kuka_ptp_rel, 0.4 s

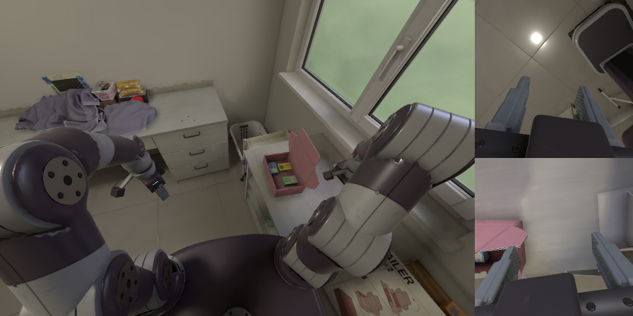R joints 49 2 27 114 -4 31 32, 272 -444 258, 5 -11 -99, -98 -21 -2, 92. L joints 8 -8 29 115 0 44 -58, 337 226 295, 0 0 -100, -77 -64 0, 60. Torso joints 721. Base. Camera 16 -11 840, 61 -9 -78, -14 -99 0

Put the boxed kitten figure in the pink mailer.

R: PTP_REL {A1 18.87, A2 10.69, A3 -1.89, A4 -11.07, A5 4.10, A6 1.67, A7 -22.24}
L: PTP_REL {A1 0.05, A2 -0.01, A3 0.01, A4 0.01, A5 0.02, A6 -0.01, A7 -0.06}
